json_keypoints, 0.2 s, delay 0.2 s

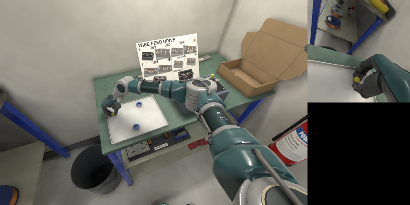R 620 27 868, -1 0 -100, 42 91 -1, 8, tips 14 34 124, 24 57 125, 6 57 125, -10 41 59, -21 40 53. Camera 129 -31 1443, 63 -24 -74, -36 -93 0
{"arm": {"points": [621.7, 27.2, 988.4, 614.5, 14.2, 868.6, 626.0, 39.4, 868.3], "thumb": [14.5, 34.3, 123.6], "index": [24.2, 57.1, 125.1], "middle": [6.5, 56.9, 124.7], "ring": [-9.8, 41.1, 58.7], "little": [-21.2, 39.9, 53.3]}}

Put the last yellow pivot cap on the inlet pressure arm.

{"arm": {"points": [618.4, 1.5, 1026.7, 613.2, -8.1, 906.8, 622.7, 9.5, 906.7], "thumb": [16.5, 43.3, 120.6], "index": [22.8, 52.3, 123.6], "middle": [6.2, 52.2, 122.7], "ring": [-9.9, 41.6, 56.5], "little": [-21.1, 40.7, 52.0]}}
